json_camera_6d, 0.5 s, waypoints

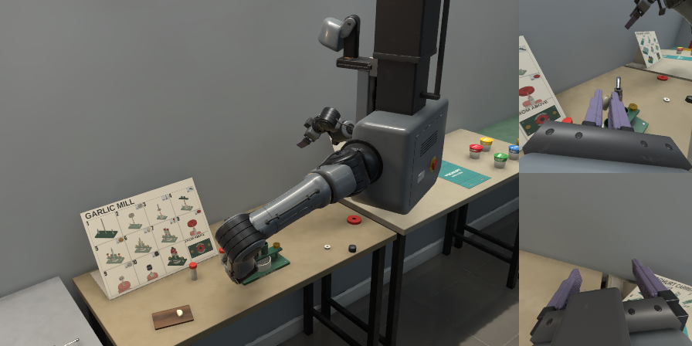R 191 -154 2128, -31 22 92, 50 -79 36, 94. L -35 201 1765, 16 -30 94, 96 25 -9, 15. Base. Camera 1919, -4 -90 -43
{"right": {"position": [0.191, -0.154, 2.128], "rotation": [-0.809, -0.571, -0.138, 0.496, -0.791, 0.359], "gripper": 0.094}, "left": {"position": [-0.035, 0.201, 1.765], "rotation": [0.208, -0.920, -0.332, 0.964, 0.250, -0.088], "gripper": 0.015}, "base": [0.000, 0.000, 0.000]}

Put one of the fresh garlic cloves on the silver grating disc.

{"right": {"position": [0.191, -0.154, 2.128], "rotation": [-0.809, -0.571, -0.138, 0.496, -0.790, 0.359], "gripper": 0.094}, "left": {"position": [-0.027, 0.227, 1.782], "rotation": [0.209, -0.903, -0.375, 0.950, 0.279, -0.143], "gripper": 0.013}, "base": [0.000, 0.000, 0.000]}
